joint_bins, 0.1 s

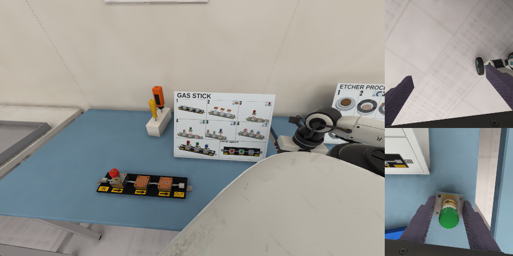R joints 87 141 -104 132 -99 77 -135, 107 -513 893, 0 0 -100, -80 -59 0, 48. L joints 11 129 -2 91 129 -99 0, 329 500 1210, 0 0 -100, 0 -100 0, 128. Torso joints 393. Base. Head -41 41. Camera 133 -56 1370, 56 -50 -66, -66 -75 0

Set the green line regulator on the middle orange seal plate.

127 124 144 131 139 138 161 83 128 128 128 128 128 128 128 255 128 128 128 128 128 128
